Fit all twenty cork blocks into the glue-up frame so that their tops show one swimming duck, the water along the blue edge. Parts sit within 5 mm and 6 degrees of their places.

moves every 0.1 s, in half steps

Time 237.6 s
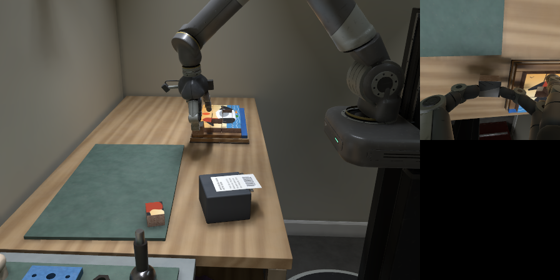C523 R492610556509599510507490599037t500468658i530616663m500528660r470616663e556484511

R539500612
R539502610502498498500
R539502612502498496500
R537502612
R537502612504500498500
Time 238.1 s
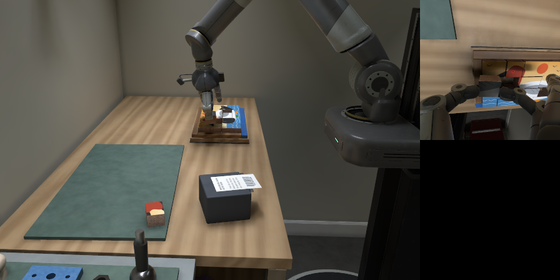C523 R503611590512599511506488599037t500468658i530616663m500528660r470616663e554486524

R539502612504498498500
R541502612
R539504612504500498500
R537504610504500496500
R534502598
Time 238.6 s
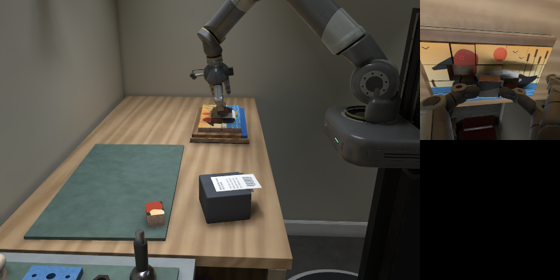C523 R513612617514598514505486599037t500468658i530616663m500528660r470616663e552493539

R528502581502498498500
R523502561
R514502543
R509500524
R503498512502500500500
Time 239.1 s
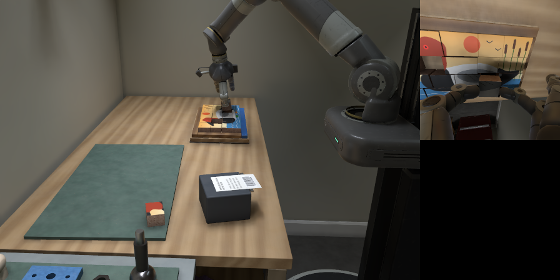C523 R518612633515598514504485599037t500468658i530616663m500528660r470616663e553497548

R502500506
R500500502502500500500
hold
hold
R502504498
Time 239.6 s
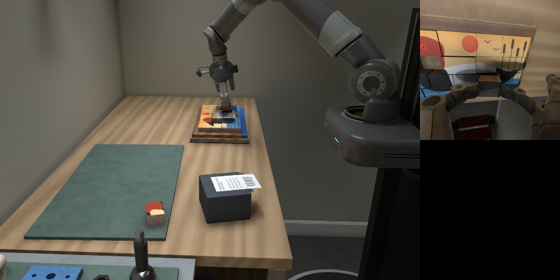C523 R519612634515598515504484599037t500468658i530616663m500528660r470616663e552498548

R502508498
R502512500
R500512500
R498508498
R496502496
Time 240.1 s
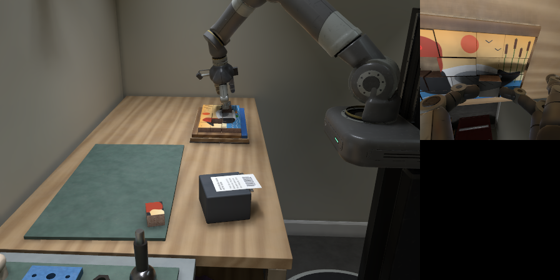C523 R519615633515598515504484599037t500468658i530616663m500528660r470616663e552498549

R502504500494500510500
R508510504485500519500
R512514509485500521500
R508516506487500517500
R502510502493500512500
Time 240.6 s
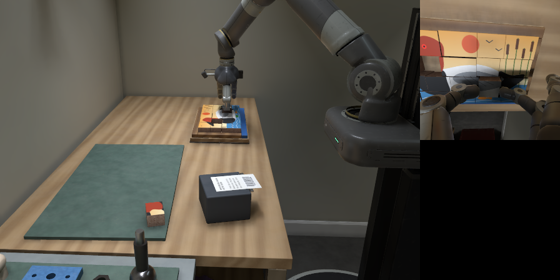C523 R520618634501600505505495600037t500468658i530616663m500528660r470616663e558497556

hold
R502500500
hold
hold
hold
R502504500498500502500
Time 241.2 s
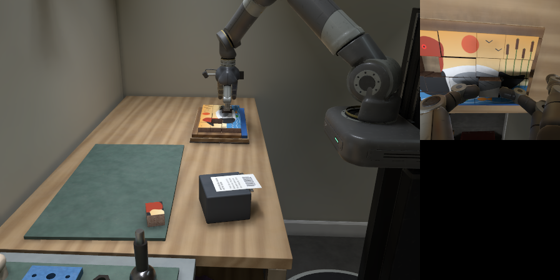C523 R520618634500600505505495600037t500468658i530616663m500528660r470616663e559497557

R502510502498500504500
R502514502
R500514500
R500510500
R500506500
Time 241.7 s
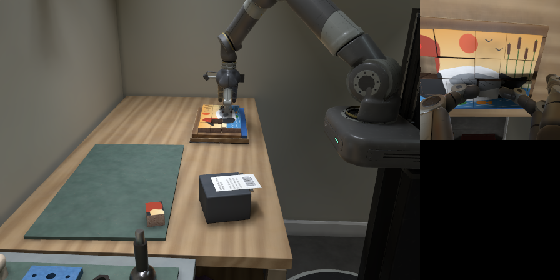C523 R520622634498600504505496600037t500468658i530616663m500528660r470616663e560498559

hold
hold
hold
R500502500
Rt500501500m500499500
Rt500498500m500502500
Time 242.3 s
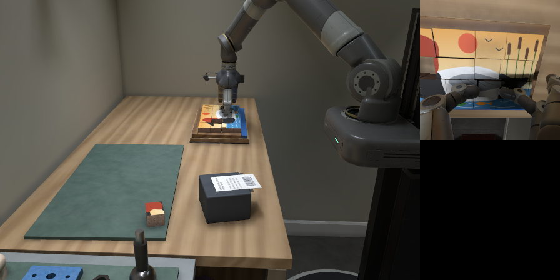C523 R520622634498600504505496600037t500468658i530616663m500528660r470616663e559498559

Rt500497500m500503500
Rt500495500m500505500
hold
Rm500502500
Rt500497500
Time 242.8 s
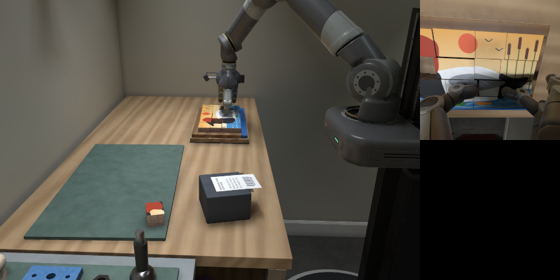C523 R520622634498600504505496600046t500463658i530616663m500533660r470616663e559498559

hold
hold
R498474492500496500500t500500501i500508493r500508493
R495452480500492500500t500502500
R490454456502482500500
R483474431500472500500t500502500
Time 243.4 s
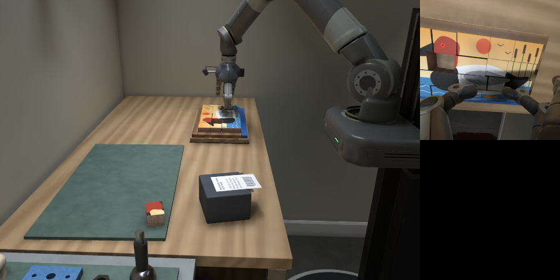C523 R518614627497600504495495600046t500464658i530624657m500533660r470624657e562493554

R472488407500462498500
R469492388500454498500
R468494376500450498500
R468496376500452498500
R465496378498454498500
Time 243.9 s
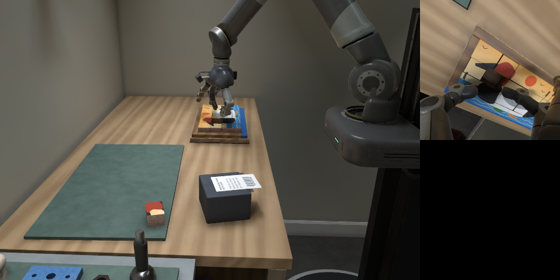C523 R510613596497600504453495588045t500465658i530624657m500533660r470624657e566483540

R465496380498454498500
R467498378498454500500
R467498378500456500500
R467498380500460500500
R467498378498460500500
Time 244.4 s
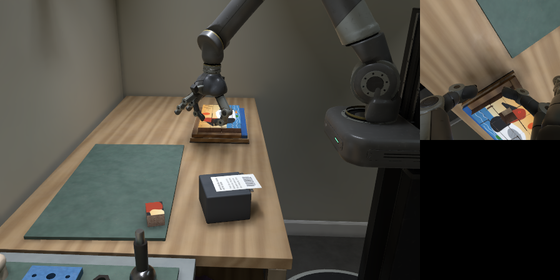C523 R501612566495600503423495564045t500465658i530624657m500533660r470624657e569477528

R467500378498460498500
R467500378500462498500
R465502378500464500500
R465502378498464500500e491502476
R467502380500466500500e485506477
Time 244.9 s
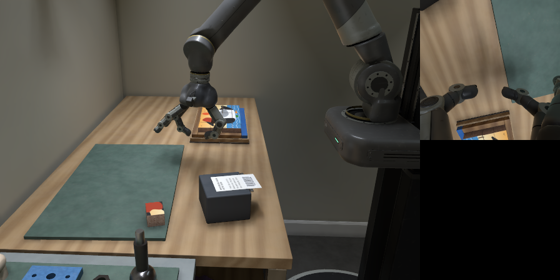C523 R491612529496600501404496529045t500465658i530624657m500533660r470624657e567477518

R467504380500468500500e481508471
R467506378498470500500e477510467
R465506378498470500500
R465506378500472502500
R467506378500474502500
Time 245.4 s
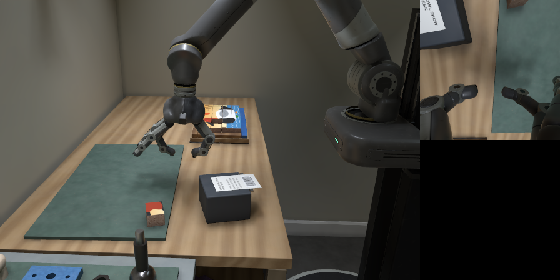C523 R483614499496600500400496503045t500465658i530624657m500533660r470624657e560480509

R467508378500476500500
R467508380500478500500
R467510378498482502500
R467510380498484502500
R471510395500486502500
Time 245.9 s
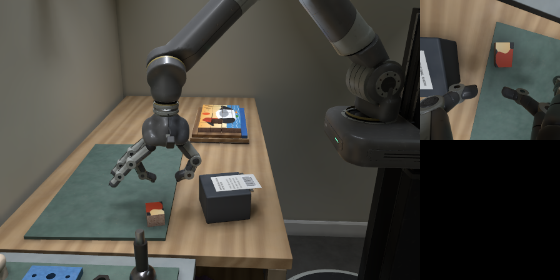C523 R473616462496600499402496482045t500465658i530624657m500533660r470624657e551489496

R476508413500490502500
R483506433
R488504453498498500500
R491502472
R495502486
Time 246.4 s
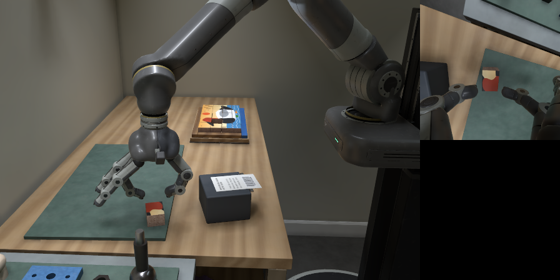C523 R469618448496600499402496479045t500465658i530624657m500533660r470624657e546495488

hold
R500500500
hold
hold
R500512500
R500526502
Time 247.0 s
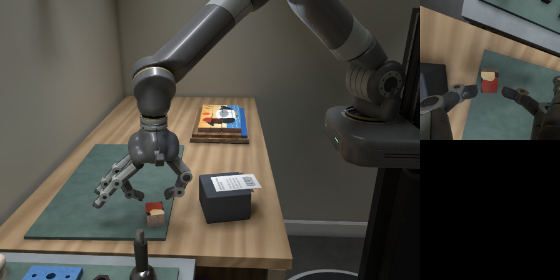C523 R469620448496600499402495479045t500465658i530624657m500533660r470624657e545496487

R500534502
R500532502
R500522500
R500514500
hold
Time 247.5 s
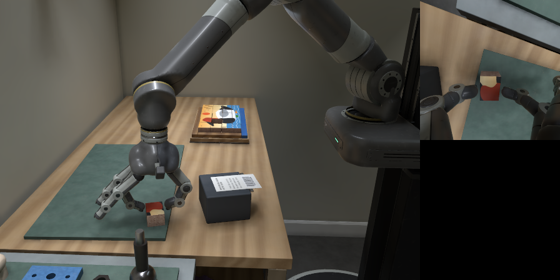C523 R469626448496600499402496479045t500465658i530624657m500533660r470624657e543499486

hold
hold
R500500500
hold
hold
R498500500
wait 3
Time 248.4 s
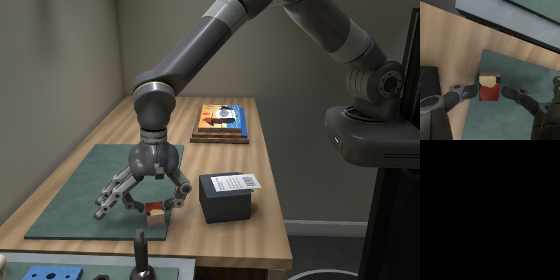C523 R469626448496600499402495479045t500465658i530624657m500533660r470624657e543500486

Rt500503500m500495500
hold
Rt500504500m500495500
Rt500506500m500495500
Rm500495500
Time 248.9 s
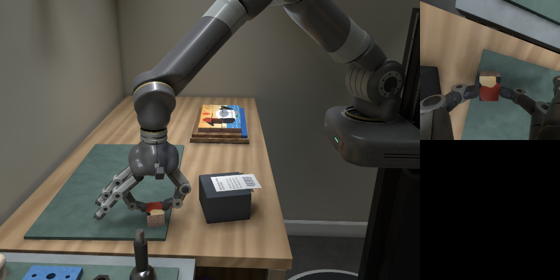C523 R469626448496600499402495479036t500468658i530624657m500527660r470624657e543500486

Rt500504500m500495500
Rt500499499m500499499
Rt500500499i500499502m500498499r500499502
Ri500498502r500498502
Rt500501499i500495504m500497499r500495504
hold
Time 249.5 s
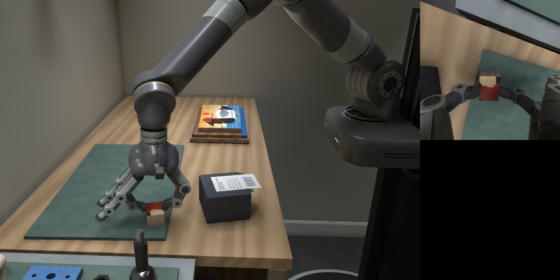C523 R469626448496600499402495479033t500469658i530618663m500526660r470618663e543499486

Rt500501500i500499501r500499501
hold
R502498500
R502496500
R500488500
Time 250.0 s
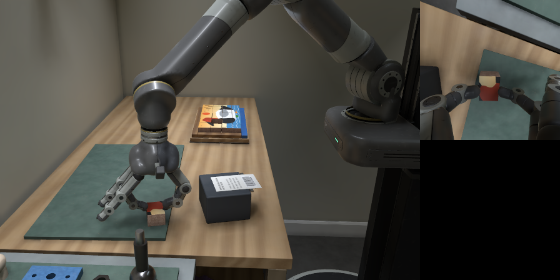C523 R469626448496600499402495479033t500469658i530619662m500525660r470619662e543499486

R500474500
R500458506
R503444512
R509444530500500502500
R514462553502502502500
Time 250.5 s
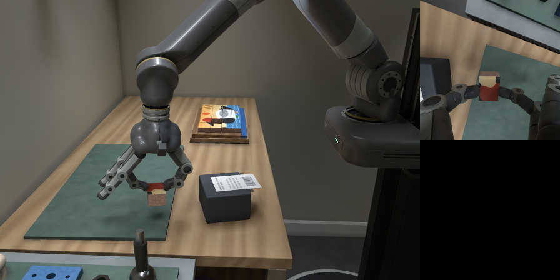C523 R470613453494600499402494479033t500469658i530619662m500525660r470619662e548493490

R520480579502504500500
R526490599502506502500
R531494614502506502500
R533494618502506502500
R531496615502506502500
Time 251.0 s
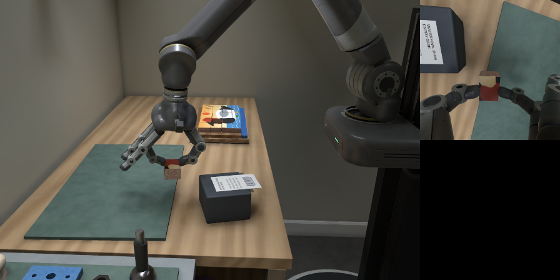C523 R478611481491600501402492484033t500469658i530619662m500525660r470619662e558483501

R531498616502506502500
R533496618502506502500
R533496618502506502500
R531498616502506502500
R531500616504506502500
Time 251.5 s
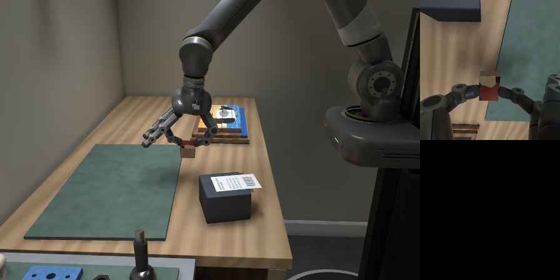C523 R486610513489599502401489489033t500469658i530619662m500525660r470619662e567476513

R531500616504506502500
R531500618502506502500
R531500618502506502500
R533500616504506502500
R533502616504506502500
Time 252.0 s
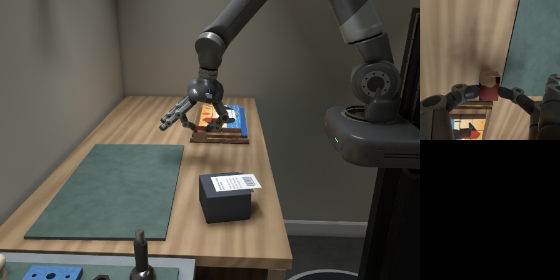C523 R495610546486599505401487494033t500469658i530619662m500525660r470619662e573474522

R531502616502506502500
R531502616502506502500
R531502616504506502500
R531504616504506504500
R531504616504508504500
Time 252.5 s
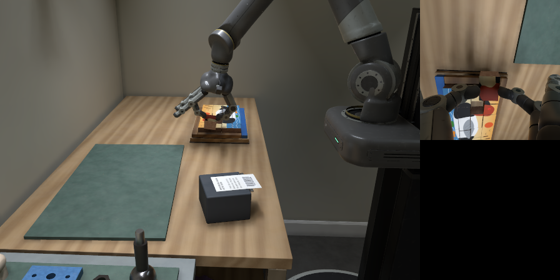C523 R503611578484598508401484499033t500469658i530619662m500525660r470619662e576475534

R529504609
R526504595502504502500
R521502573502504502500
R516502553502504502500
R508500536
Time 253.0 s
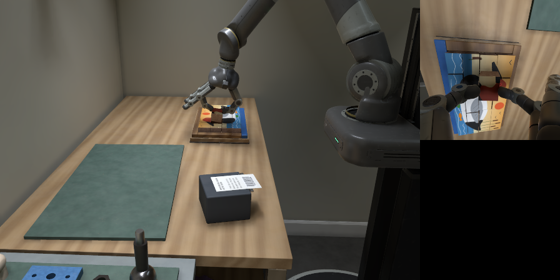C523 R509612599482598510402482503033t500469658i530619662m500525660r470619662e577478544

R505500520502502500500
R502500510
hold
R500500500
hold
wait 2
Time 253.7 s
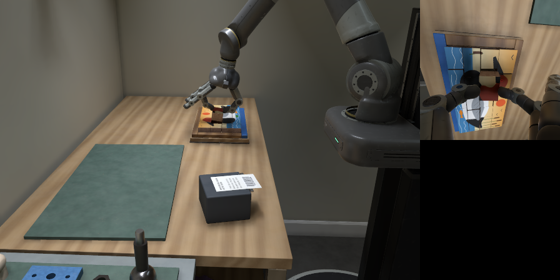C523 R509612601483598511402482503033t500469658i530619662m500525660r470619662e577479545

R498504500
R498508500
R498510500
R500510498
R502508496
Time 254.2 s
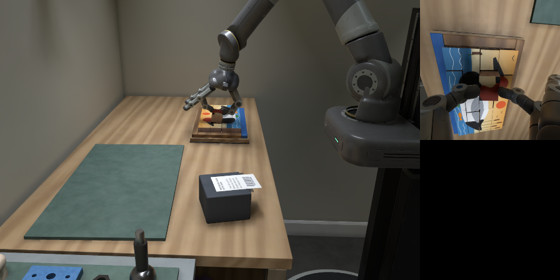C523 R509614601483598511402482503033t500469658i530619662m500525660r470619662e576480546

R502504496498500500500
R498506500492500492500
R496510506487500483500
R494518506487500483500e473530531
R494518506489500485500
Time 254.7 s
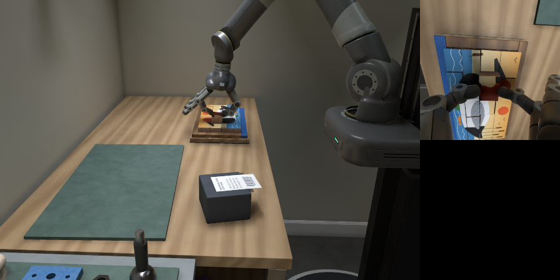C523 R509616601490599504401490504033t500469658i530619662m500525660r470619662e572484550

R498510502
R498504500498500498500
hold
R502498500
hold
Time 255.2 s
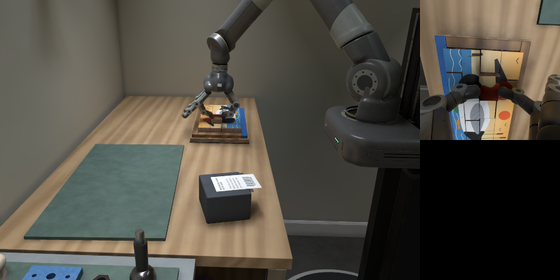C523 R508619601495600500400495505033t500469658i530619662m500525660r470619662e570486552

R500504502
R500508502
R500512502
R500514500
R500512500
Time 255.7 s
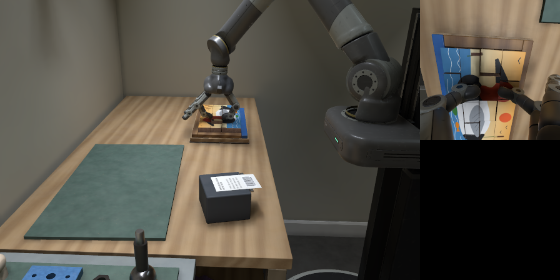C523 R508621602495600500400495505033t500469658i530619662m500525660r470619662e569487553

hold
R500502500
hold
hold
hold
R500500500m500499500
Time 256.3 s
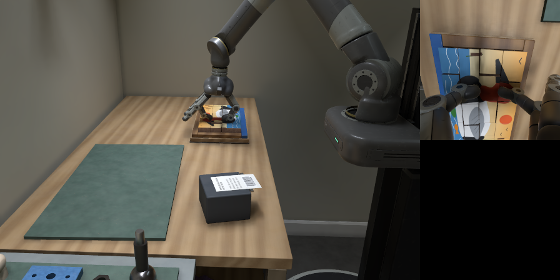C523 R508622602495600500400495505033t500469658i530619662m500525660r470619662e568488553

R500502500t500501500m500499500
Rt500498500m500502500
Rt500496500m500503500
Rt500495501m500505500
Rt500496500
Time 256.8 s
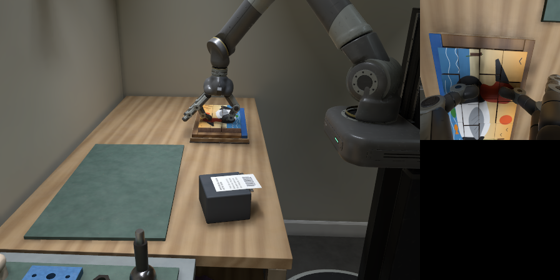C523 R508622602495600500400495505039t500466658i530619662m500529660r470619662e568488553

Rt500496500
hold
Rt500497500
hold
hold
R500474500
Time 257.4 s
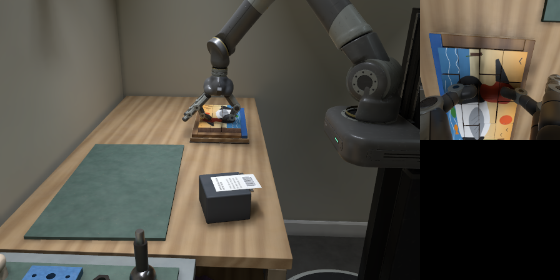C523 R508622602495600500400495505044t500463658i530619662m500530660r470619662e568488553

R500448502t500499501
R502426510500500498500t500502501i500502498m500501500r500502498
R505418520t500503500i500504497r500504497
R507412532500500496500i500505496r500504496
R508410540498500494500r500505496
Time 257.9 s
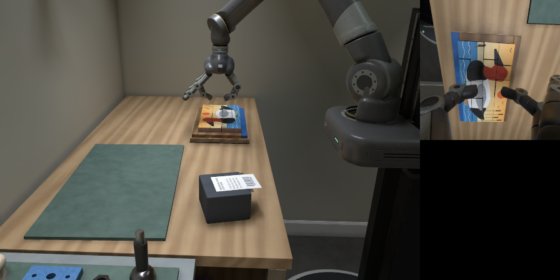C523 R509603606497600501400496505043t500465658i530622660m500531660r470621660e574482549

R506416540t500502500i500503497
R506426538500500496500r500502498
R507442530500500496500t500501500i500503497r500501499
R505458522500500496500
R501480512
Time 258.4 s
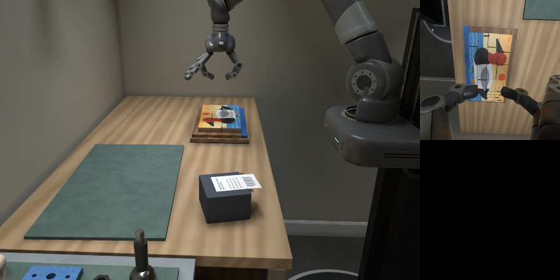C523 R511584615500600500400500504042t500466658i530622660m500531660r470624657e576481549

Ri500504496
hold
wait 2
Rt500493507i500499500m500507506r500495504
Rt500477517i500492506m500525516r500485511
Rt500457520i500482513m500546519r500474518
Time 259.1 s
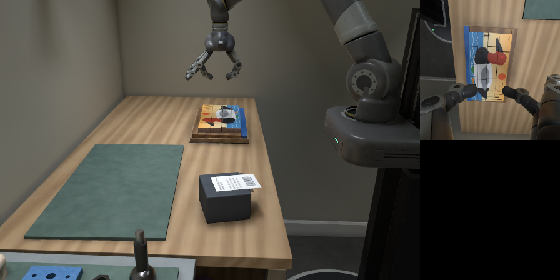C523 R511584615500600500400500504056t500460665i530617664m500539667r470620661e576481549

Rt500451512i500476514m500550511r500472517
Rt500462503i500482509r500479512
Ri500490503
Rt500491498m500505499r500495502
Ri500502497
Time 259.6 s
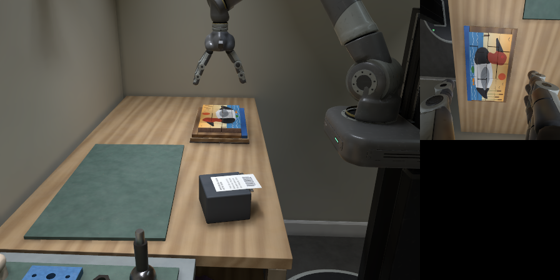C523 R511584615500600500400500504152t500409677i530589680m500589678r470591678e576481549

Rt500498499i500501498
hold
hold
hold
hold
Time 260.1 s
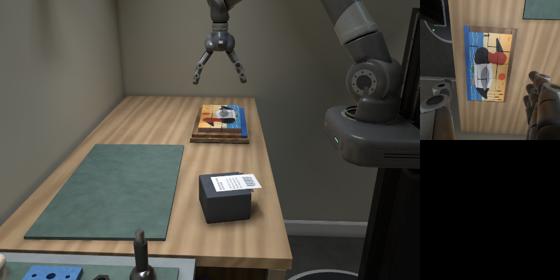C523 R511584615500600500400500504152t500408676i530590678m500591678r470590678e576481549

hold
hold
hold
hold
hold
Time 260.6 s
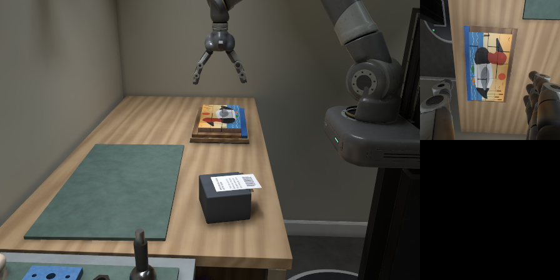C523 R511584615500600500400500504152t500407676i530590678m500591678r470590678e576481549

done
